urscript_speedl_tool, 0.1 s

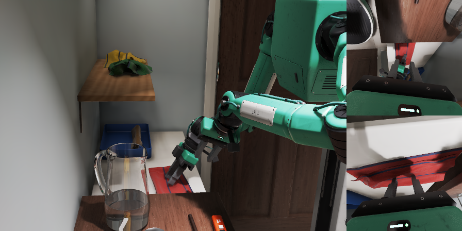R 5 598 1197, -53 84 -10, 20 1 -98, 40. L 101 441 1035, -35 85 39, -93 -34 -10, 30. Base. Camera 618, 1 30 96, 100 -2 0

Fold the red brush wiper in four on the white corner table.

speedl(in_tool([0.002, 0.004, 0.006, 0.00, -0.04, 0.00]), a=5) # right
rq_move(172) # right
speedl(in_tool([0.000, 0.000, 0.000, 0.00, 0.00, 0.00]), a=5) # left
rq_move(185) # left
set_base([0.000, 0.000, 0.00])
